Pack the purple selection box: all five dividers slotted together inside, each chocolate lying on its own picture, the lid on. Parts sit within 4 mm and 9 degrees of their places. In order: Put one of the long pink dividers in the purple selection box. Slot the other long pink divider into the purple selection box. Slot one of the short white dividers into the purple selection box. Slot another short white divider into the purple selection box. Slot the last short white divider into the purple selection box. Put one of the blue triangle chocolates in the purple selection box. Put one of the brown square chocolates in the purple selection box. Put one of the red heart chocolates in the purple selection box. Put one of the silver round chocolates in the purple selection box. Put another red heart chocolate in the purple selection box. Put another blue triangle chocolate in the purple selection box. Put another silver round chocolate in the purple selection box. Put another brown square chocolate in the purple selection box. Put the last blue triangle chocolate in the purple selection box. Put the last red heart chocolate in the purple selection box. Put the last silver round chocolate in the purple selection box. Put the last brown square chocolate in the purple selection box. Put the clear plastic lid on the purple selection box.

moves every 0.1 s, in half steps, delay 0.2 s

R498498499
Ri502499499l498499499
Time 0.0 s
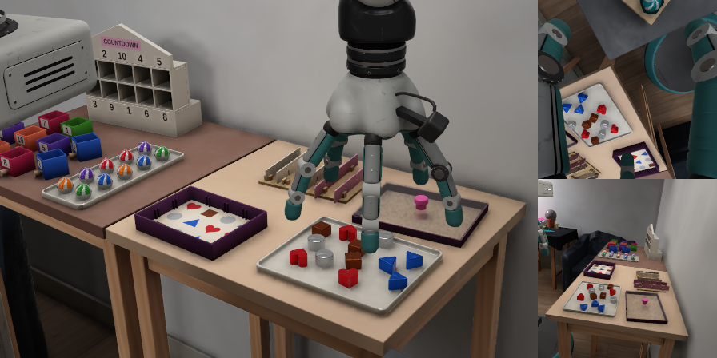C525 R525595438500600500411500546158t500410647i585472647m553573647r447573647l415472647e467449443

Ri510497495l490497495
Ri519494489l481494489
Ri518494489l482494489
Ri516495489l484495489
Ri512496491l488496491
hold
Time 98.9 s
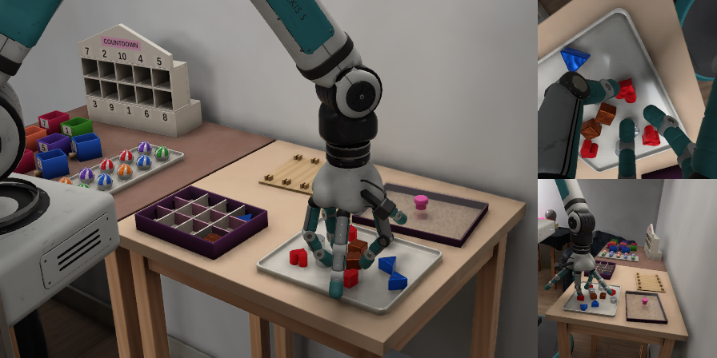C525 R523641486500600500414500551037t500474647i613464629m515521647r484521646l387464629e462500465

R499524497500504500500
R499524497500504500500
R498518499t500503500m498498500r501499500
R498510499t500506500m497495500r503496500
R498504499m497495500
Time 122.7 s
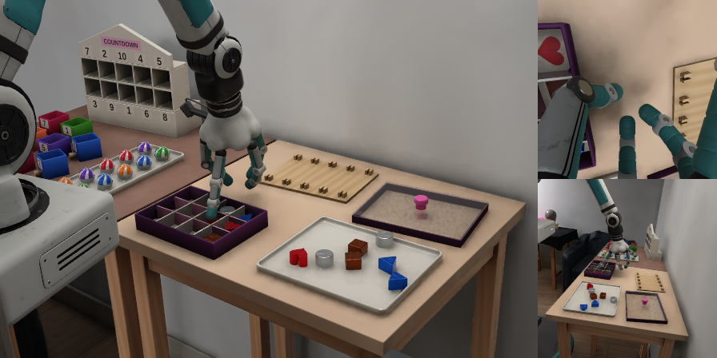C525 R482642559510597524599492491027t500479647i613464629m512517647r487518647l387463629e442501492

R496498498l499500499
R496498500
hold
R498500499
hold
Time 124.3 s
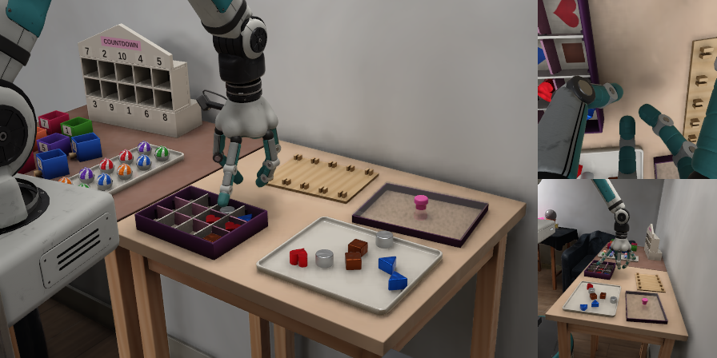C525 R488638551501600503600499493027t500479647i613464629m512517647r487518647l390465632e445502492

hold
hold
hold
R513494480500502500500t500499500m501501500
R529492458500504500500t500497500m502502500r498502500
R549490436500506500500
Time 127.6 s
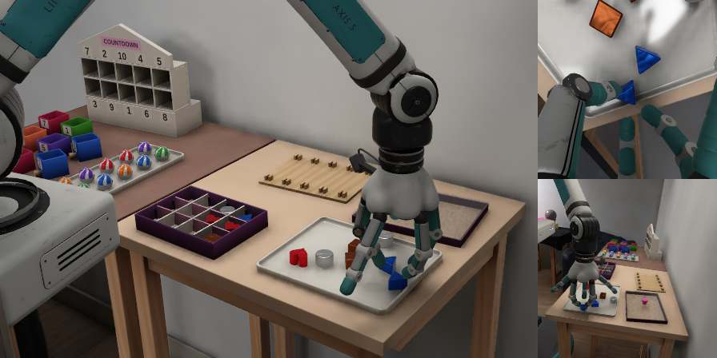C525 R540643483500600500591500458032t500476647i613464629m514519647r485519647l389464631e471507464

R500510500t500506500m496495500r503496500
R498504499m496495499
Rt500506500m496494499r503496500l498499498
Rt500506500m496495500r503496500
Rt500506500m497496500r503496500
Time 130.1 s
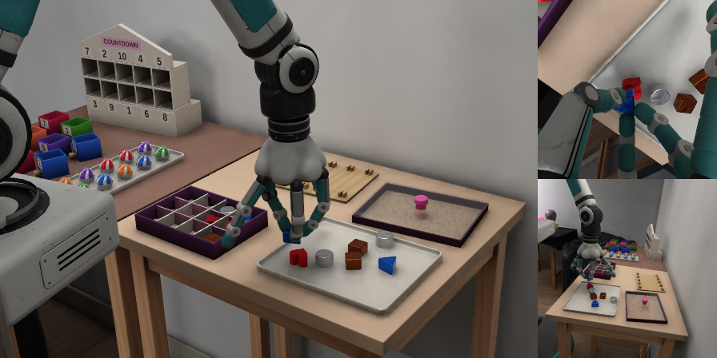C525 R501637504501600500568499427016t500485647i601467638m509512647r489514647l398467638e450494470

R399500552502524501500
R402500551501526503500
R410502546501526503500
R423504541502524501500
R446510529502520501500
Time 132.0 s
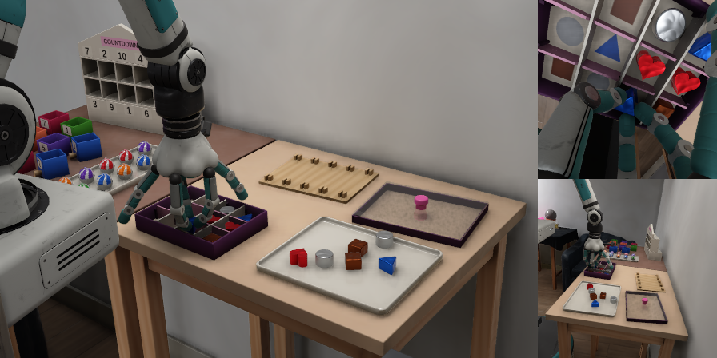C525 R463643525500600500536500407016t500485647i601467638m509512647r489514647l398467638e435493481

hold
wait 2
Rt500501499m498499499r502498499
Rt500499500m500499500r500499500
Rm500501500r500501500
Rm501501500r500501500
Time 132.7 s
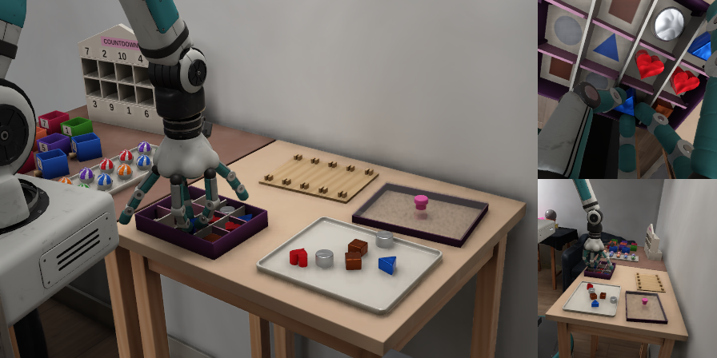C525 R463643525500600500536500407017t500484647i601467638m509513647r489515647l398467638e435493481

Rt500499500m501502500r499502500
hold
Rt500498500i501500500l499500500
Ri506498496m501501500l495498496
Ri508497494r501499500l493498494
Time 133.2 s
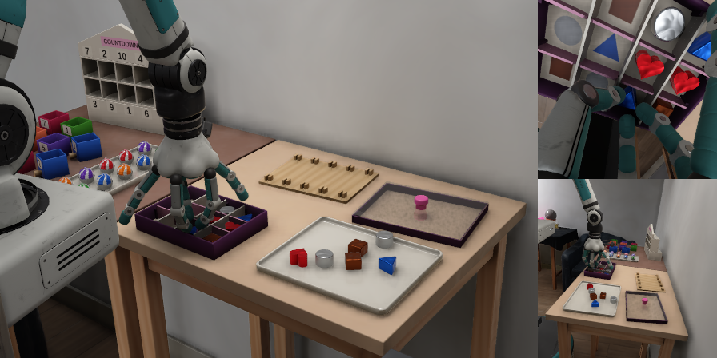C525 R463643525500600500536500407021t500483647i601467638m510514647r488516647l398467638e435493481

Ri508497494l493498494
Ri506498495l491497492
Rl493498494
Ri502499498m500500499
R502488496t500497500m502502499r499502500
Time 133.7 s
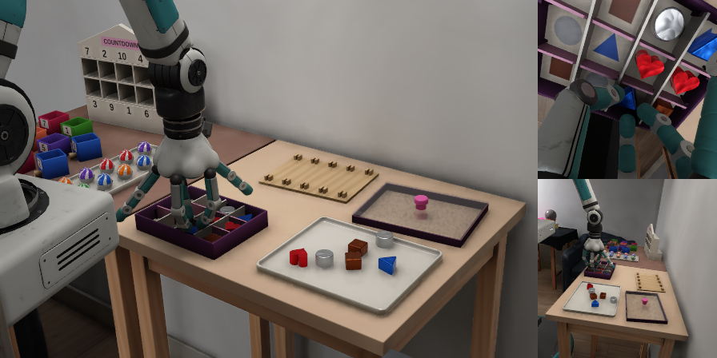C525 R463643525500600500536500407022t500481647i611464631m511515647r489516647l389464631e435493481

R504474495t500493500m504505500r497505500
R523468486501502498500t500491500m506508500r495507500
R557472470
R584480458500504500500r497504500
R597488452
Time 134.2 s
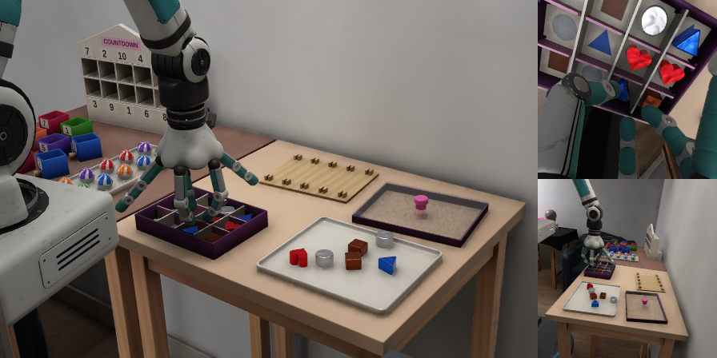C525 R467638523500600500535500406035t500474647i612463629m515520646r486520647l387464630e434491477

R598494451498502499500
R599498451498504499500
R598500451
R598502451500502500500
R587506455501502498500
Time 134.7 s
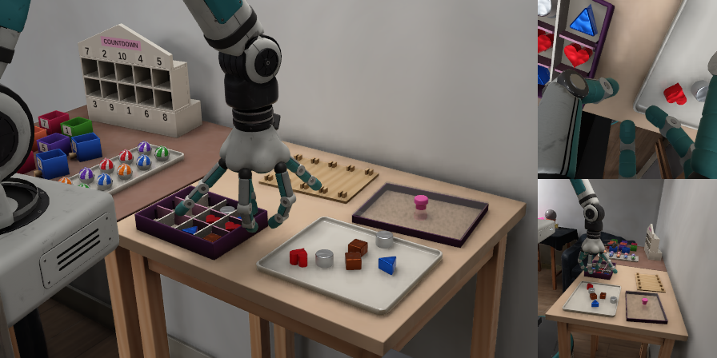C525 R493636510500600500532500405041t500472647i612463629m517523647r484523647l387464630e443492472

R573508462499504497500
R553512473
R529518484
R512516492
hold
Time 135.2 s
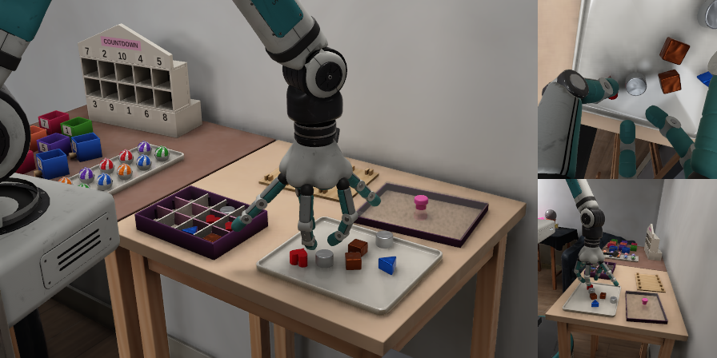C525 R514639500500600500530500405041t500472647i612463629m517523647r483523647l387464630e456497470

R498500499
hold
hold
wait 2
R498498499
hold
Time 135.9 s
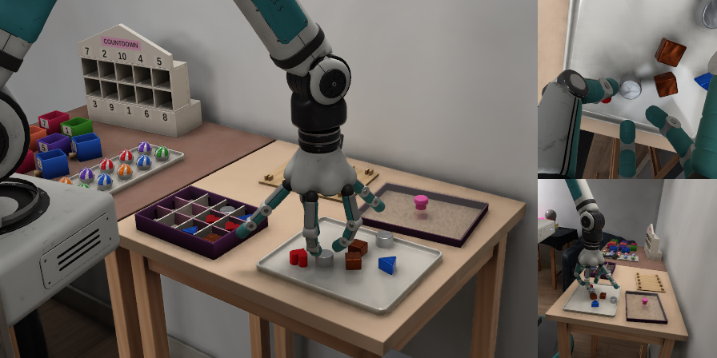C525 R514641500500600500530500405041t500472647i612463629m517523647r483523647l387464630e458499470

hold
R498512499
R500526500
R500526500
R499518497t500502500m499499500r501498500
R499510497t500506500m497496500r503496500
Rr503496500
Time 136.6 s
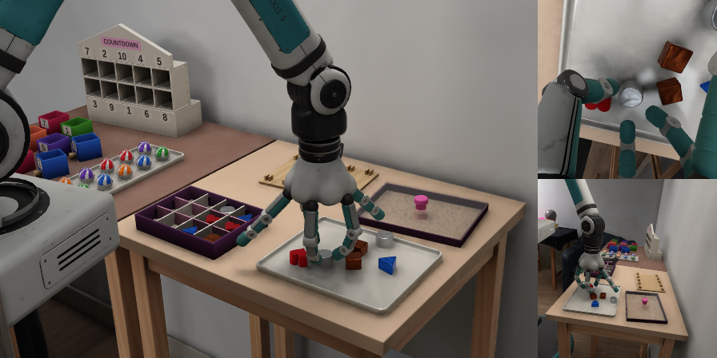C525 R514645500500600500530500405041t500472647i612463629m517523647r483523647l387464630e460501472

R498500499t500506500m497496500r503496500
Rt500504500m497496500r503495500
Rt500503500m497496500
Rt500503499i499500501m498498499r501498499
Rt500504498i497501503m499498498r501499498l503500502
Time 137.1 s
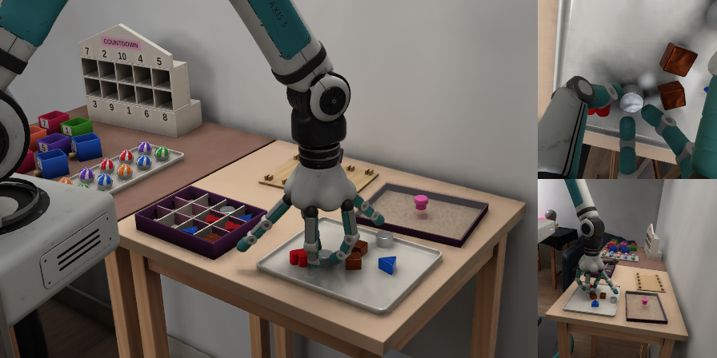C525 R514647500500600500530500405028t500479647i612463629m514519647r487518647l387464630e461502472

Rt500506498i496502504m498496498r502498499l504501503
Rt500505498i496502504l504501504
Ri497501503l506502505
Rl506502505
R499494497
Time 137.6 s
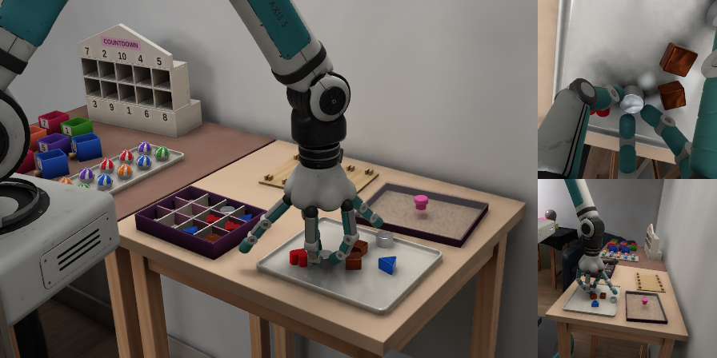C525 R514647500500600500530500405024t500482647i609465633m513519647r489515646l391465632e461502472

R499486497
R498472499500498500500
R489460504500492500500
R455464520500478500500
R419474537500464500500
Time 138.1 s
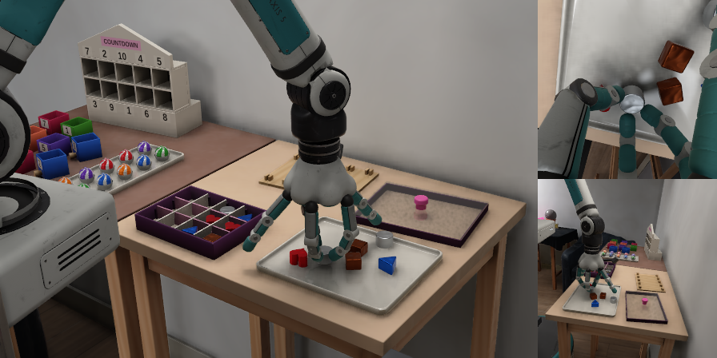C525 R514645500500600500530500405023t500482647i607465634m513519647r490514646l397466637e459500471

R401484549500458500500
R393490552500460500500
R391494551502462501500t500502499i499500500
R392496549502462501500
R392498549501464503500i498501501m497494497
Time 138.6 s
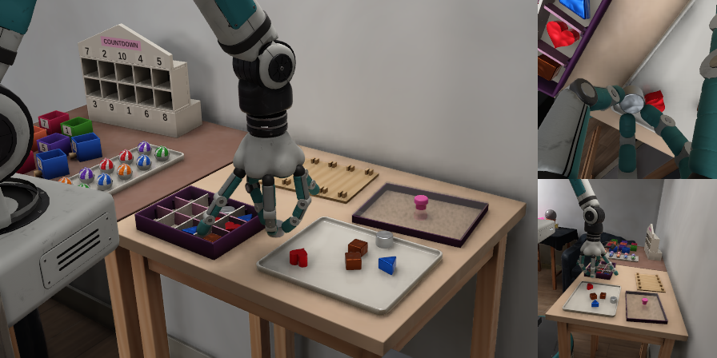C525 R493638510501600499558499419023t500482647i607465634m513519647r490514646l397466637e445493473

R394498550501464503500i496502503
R401500547502464501500
R414504539499466502500
R440510529499470502500
R464516517501478503500
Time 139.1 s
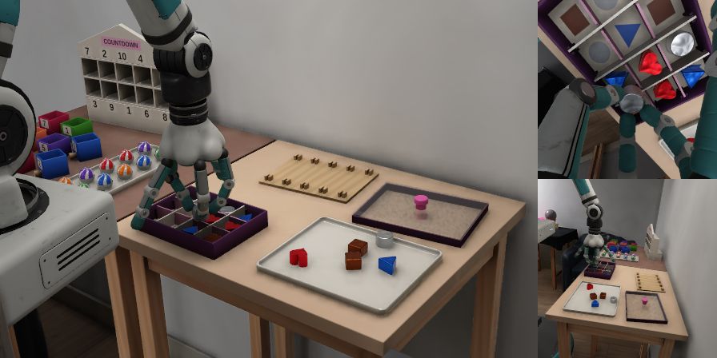C525 R464637524501600500583499444023t500481647i603467637m513518647r490514646l397466637e432490476

R484520506501488503500
R497518501502496501500
R501514498
R502508496
hold
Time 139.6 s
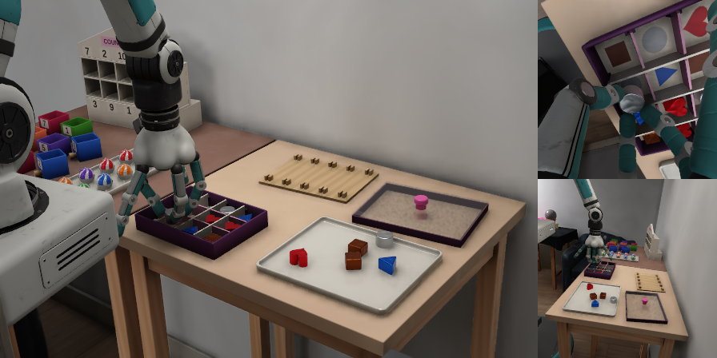C525 R454642529500600500592500460023t500481647i602467638m513518647r490514646l397466637e431492482

R501500498
hold
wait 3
R502498496
hold
hold
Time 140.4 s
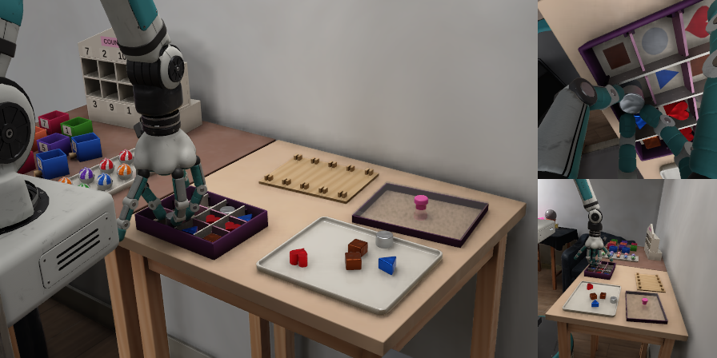C525 R454643529500600500591500459023t500481647i602467638m513518647r490514646l397466637e431493483

hold
Rt500502499m499498499
Rt500501500m500499500
Rt500499500m500501500r500501500
Rm500501500r499501500
Rt500499500m501501500r499502500
Rt500498500r498502500
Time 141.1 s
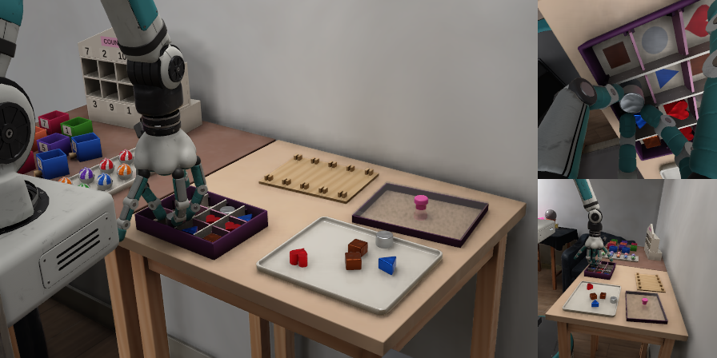C525 R455643529500600500591500459025t500480647i602467638m513519647r490514646l397466637e431493483

Ri501500500l499500500
Ri506498496r498502501l495498496
Ri508497494m500499500l493498494
Ri507497494m499498500l493498494
Rr499501500
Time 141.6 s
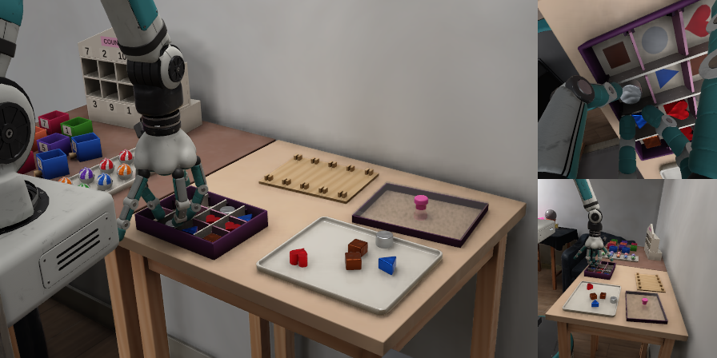C525 R455643529500600500591500459029t500478647i606466636m514520647r488517646l394465635e431493483

Ri503499497l497499497
hold
R504490495t500497499i502500498m501502499r498502500
R509474493t500495499i503499497m503504499r497504500
R531466483500498500500m503504500l499500499
R568474468t500497500
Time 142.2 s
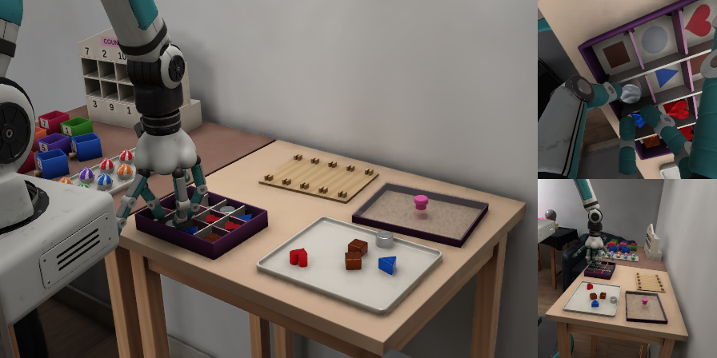C525 R455643529500600500591500459030t500477647i610464632m513518647r487518646l388464630e431492482

R597484457500496500500
R608490451
R610494447500496500500
R612496448
R612498448499498497500
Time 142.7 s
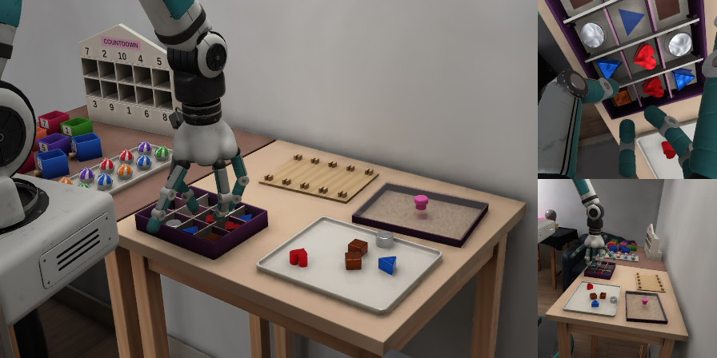C525 R474637520500600500592500462039t500472646i611464631m516522647r484522646l387464629e436491475

R612500448499496497500
R609500449
R609504449498496499500
R601506452
R589508460499498497500
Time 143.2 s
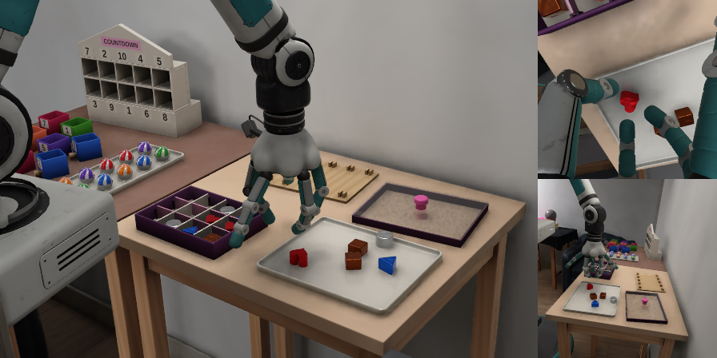C525 R505636506499600501593501464039t500472646i611464631m516522647r484522646l387464629e450495471

R565512471501496498500
R537518481
R516516489
hold
R500500500
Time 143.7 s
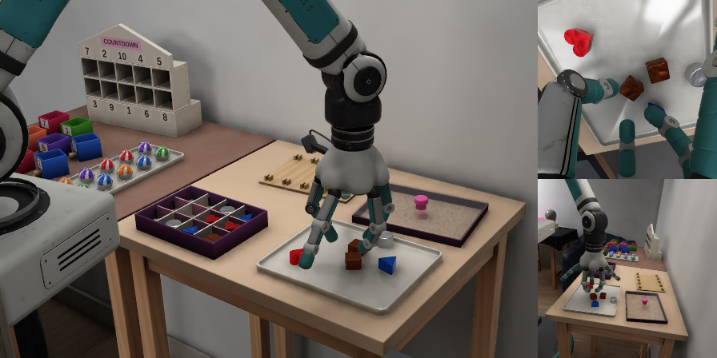C525 R526640497499600501595501467039t500472646i611464631m516522647r484522646l387464629e463502469

hold
R498498499
hold
hold
R496498500
hold
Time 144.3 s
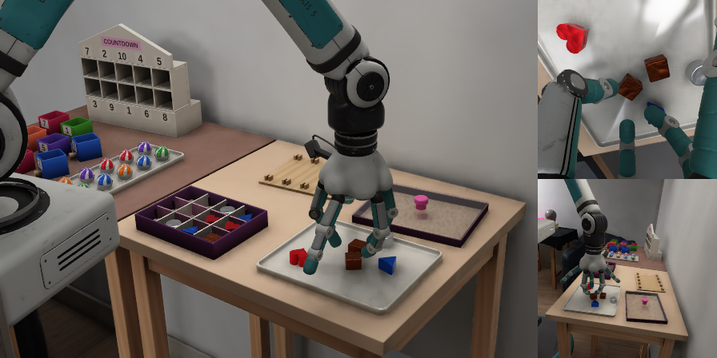C525 R527641496500600500595500467039t500472646i611464631m516522647r484522646l387464629e464503469

hold
hold
R499510497
R499524497
R498524499
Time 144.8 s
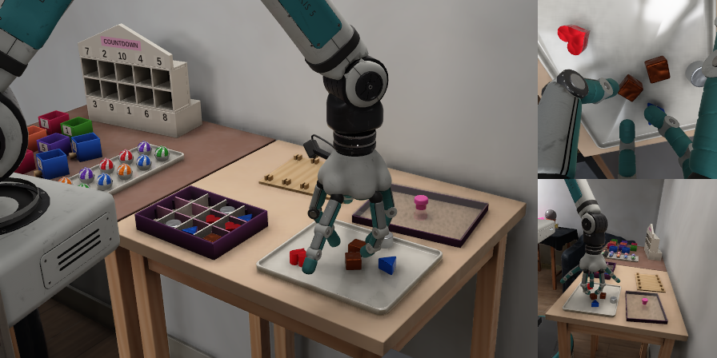C525 R526641496500600500595500467039t500472646i611464631m516522647r484522646l387464629e464502469

R498518499t500501500i501500498m499498500r501499500
R498510499t500505500m497496500r503496500
R499504497t500508500m497495500r505494500
Rt500505500i503499497m497495500r503496500
R498500499498498499500t500505500m497495500r503496500
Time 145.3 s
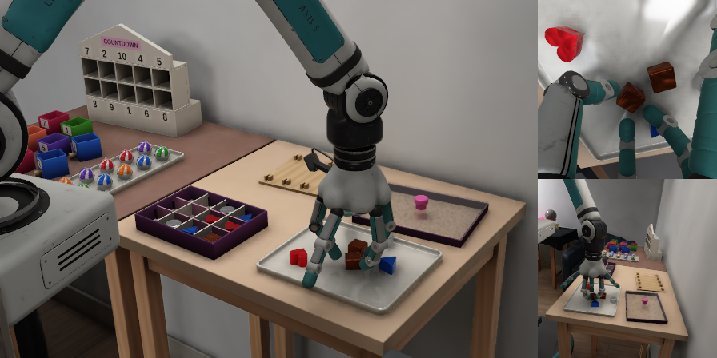C525 R526647496500600500595500467033t500475646i609465632m514520647r485520647l387464629e467505471

Rt500501500m499499499r500499500
R498498499500500500500t500503499i502499498m498497498r502497499l503501503
Ri499500500l504501504
Rt500503499i499500501l505501504
Ri499500501l506502505
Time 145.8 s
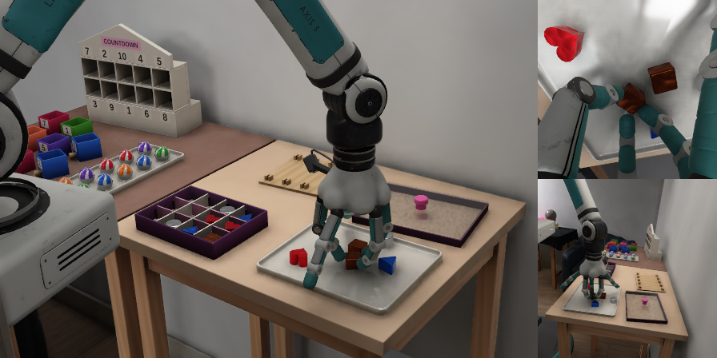C525 R526647496500600500595500468023t500480646i609465633m512516646r489515646l388464630e467505471

Rl506502505
Rl505502504
R498494499i499500500l504501503
R498486499
R498472499500502500500
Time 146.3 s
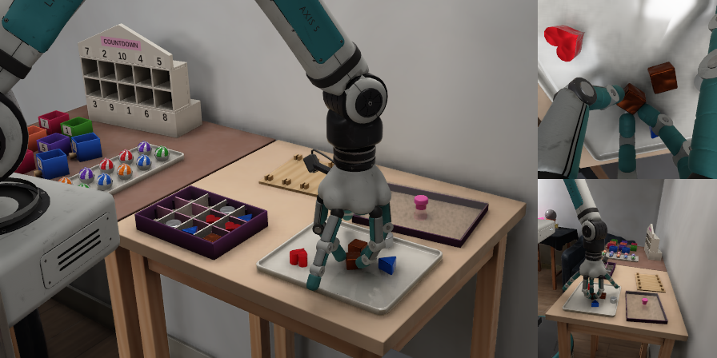C525 R526647496500600500595500468021t500481646i607465634m512516646r490514646l396466637e467505471

R491462505500506500500i496502503
R464464528500516500500
R433474554500524500500
R416484568500526500500
R411490570500526500500
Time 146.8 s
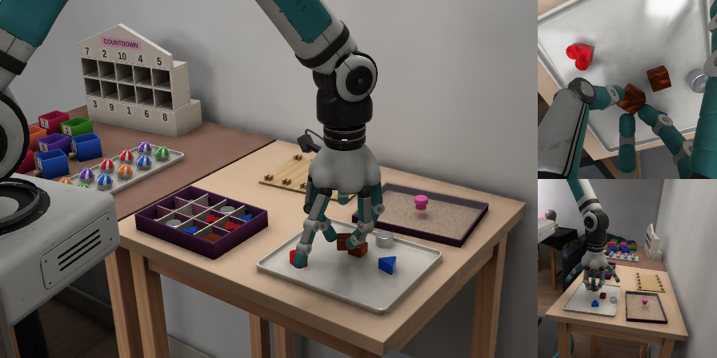C525 R521639501500600500592500460021t500481646i603467637m512516646r490514646l398467638e462501470

R410492572502526501500
R410494572502526501500
R410496572502524501500
R412496573502524501500
R410498572502526501500
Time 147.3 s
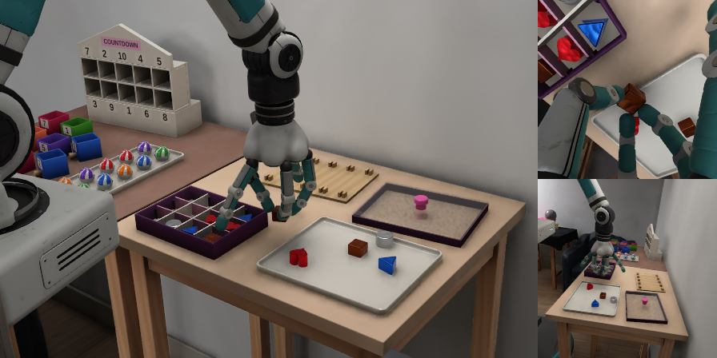C525 R499637519500600500580500440021t500481646i602467638m512516646r490514646l398467638e449496477

R413500571502526501500
R420502565499524502500
R431504555499522502500
R450510540502520501500
R471514522502516501500
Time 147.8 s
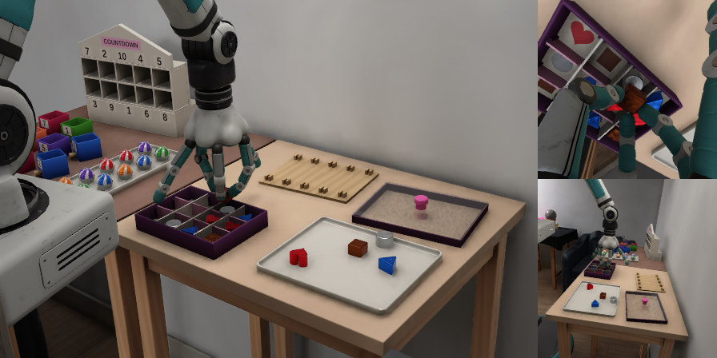C525 R473638541500600499562499422021t500481646i602467638m512516646r490514646l398467638e439496486

R487516510502508501500
R499518502
R503514499502500501500
R502508496t500503499m499498500
hold
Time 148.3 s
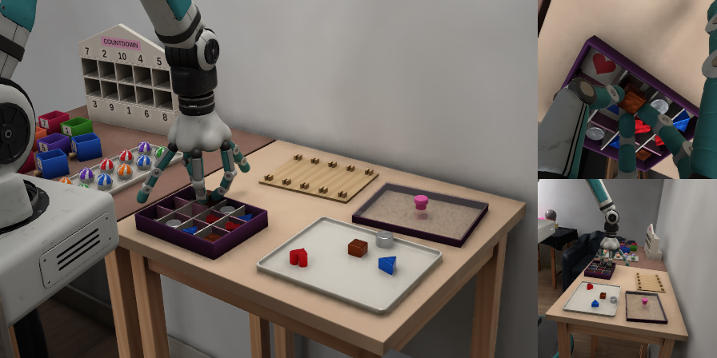C525 R467642546500600500554500416021t500481646i602467638m512516646r490514646l398467638e437498491

hold
R501498498m498496499r501499500
hold
hold
hold
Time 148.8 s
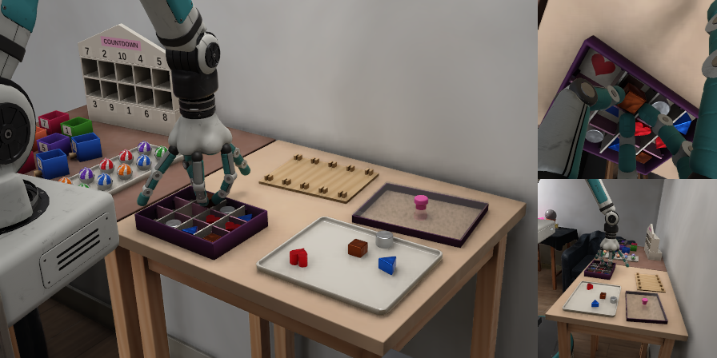C525 R467643546500600500554500416021t500482646i602467638m512517647r490514646l398467638e438499492

hold
R503500499
hold
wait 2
Rt500502499m499498499
Rt500501500m500499500
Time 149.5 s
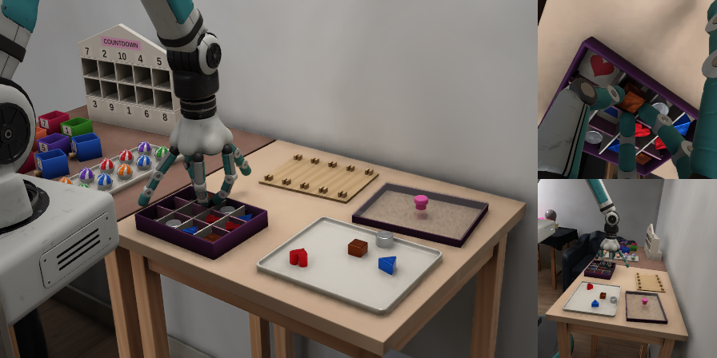C525 R467643546500600500554500416020t500482646i602467638m512516648r490513646l398467638e438499492

Rt500499500m500501500r500501500
Rm501501500r499501500
Rt500498500r499502500
Rm501501500r498502500
Ri501500500l499500500
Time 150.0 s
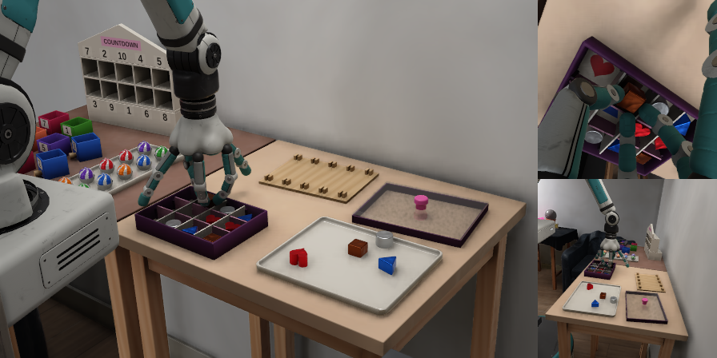C525 R467643546500600500554500416022t500481647i602467638m512517648r490514646l398467638e438499492

Ri504499497l497499497
Rm501501500
Ri502499498l497499497
Rl497499498
Rl495498496
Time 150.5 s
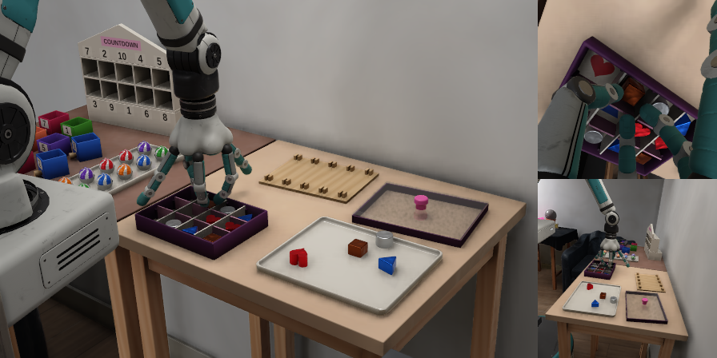C525 R467643546500600500554500416025t500479647i605466636m513518648r488515646l397466638e438499492

Rl495498496
R502490494500502500500t500497500m502502500r498503501
R508474492500504500500t500496500i504499497r498504501l497499497
R527468479500506500500i505498496m501501499l496499497
R558474457500512500500i506498495r499502500
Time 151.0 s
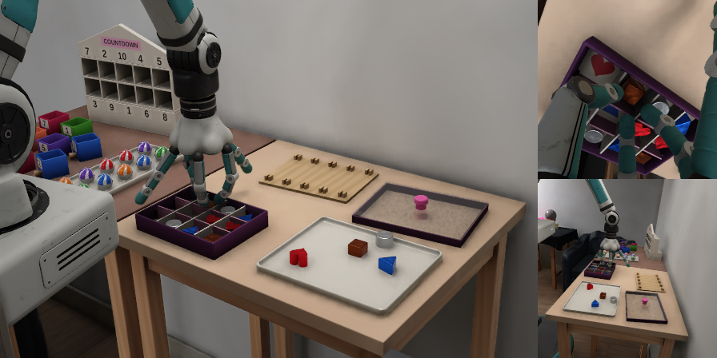C525 R468643546500600500554500416027t500479647i605466635m514519648r488516646l393465634e438499491

R583482440500516500500r499501500l495499495
R593490431500516500500l496499496
R594494429500514500500
R594494429500514500500i501500499
R595496430498514499500
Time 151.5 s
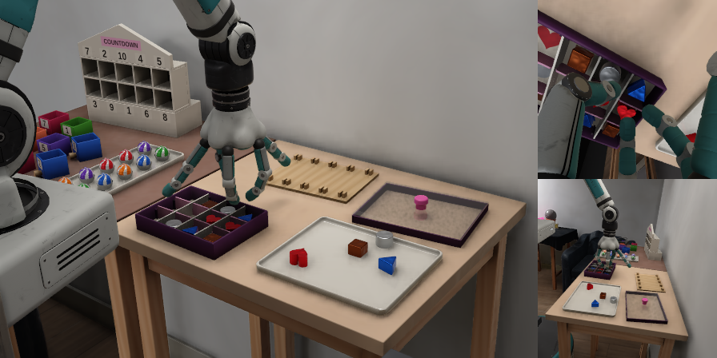C525 R484637534500600500544500410033t500476647i612464630m515520647r486519647l391465633e443496483

R595498430498514499500l494498494
R595500430499514497500
R594500429499514497500l496499496
R593502431500514500500l496499496
R592504433500514500500
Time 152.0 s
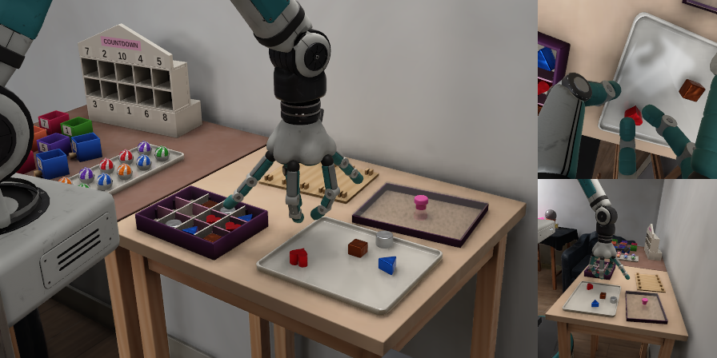C525 R511636515500600500531500405033t500476647i612464629m515520647r486520647l390464632e454498475

R583506438499514497500l496499496
R571506446499512497500
R554510460498510499500
R530518476498508499500
R513516490501506498500
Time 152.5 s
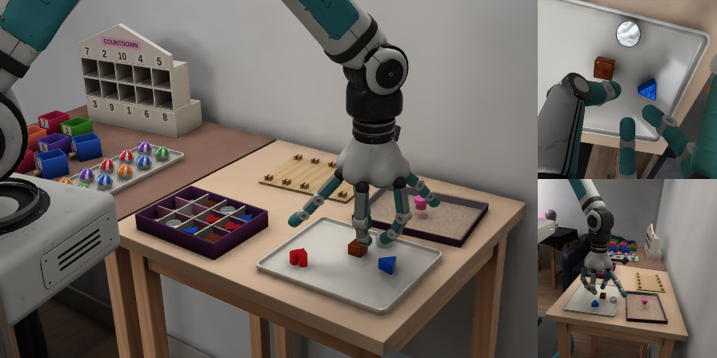C525 R535638497500600500518501402033t500476647i613464629m515520647r486520647l390465632e467505469

hold
hold
R496498498
hold
R498506499
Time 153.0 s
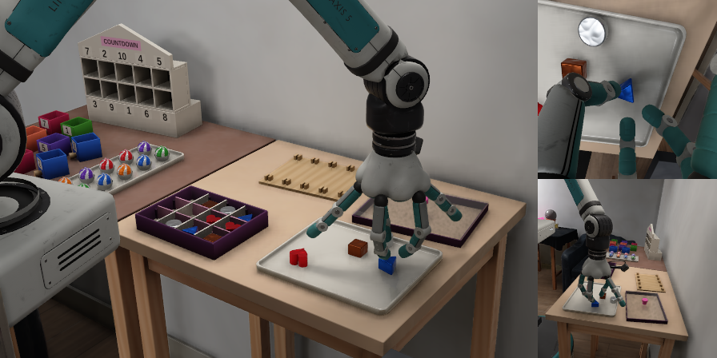C525 R540641494500600500514500401033t500476647i613464629m515520647r486520647l390465632e471508468

R498518499
R498524499
R498520499
R498514499t500504500m498497500r502497500l497499497
R498506499t500505500m497496500r503496500
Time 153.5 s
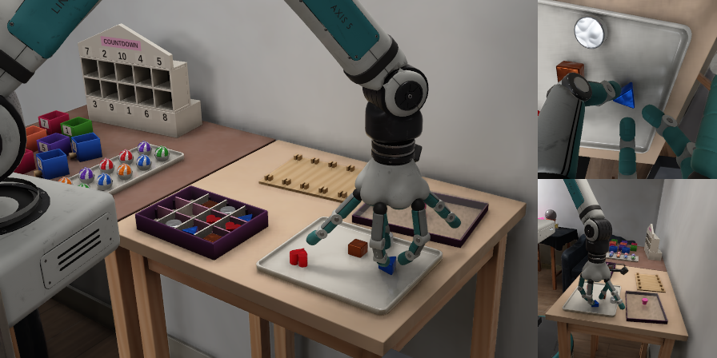C525 R540645494500600500514500401033t500476647i613464629m515520647r486520647l390465632e472509469

R499502497t500505500m497496500r503496500
Rt500505500m497496500r503496500
R498498499t500505500m497496500r503495500
Rt500505500m497496500r503495500
Rt500505500m496495500r503495500
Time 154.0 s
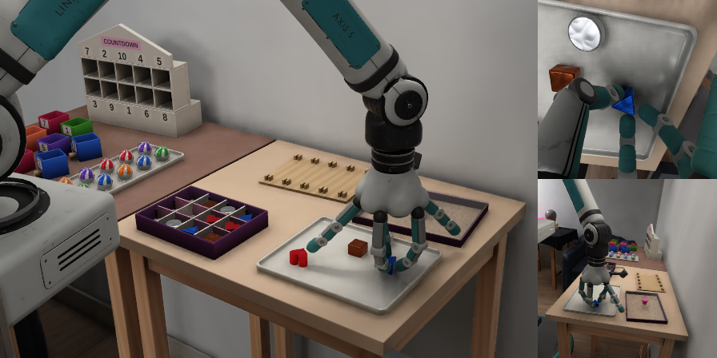C525 R540647494500600500514500401022t500481647i613464629m512516647r489516647l390465632e473510469

Rt500502499m498498499r502498499
Rt500504497i496501503m498497497r503497497l499499499
Ri494502505l501500500
Ri494502505l502500501
Ri495501504
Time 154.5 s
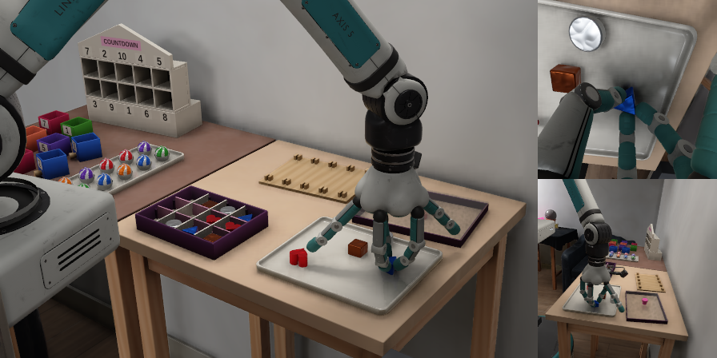C525 R539647494500600500514500401016t500484647i612464630m510513647r490513648l391465632e473510469

Ri495501504
R496498498i496501503l498499498
hold
hold
hold
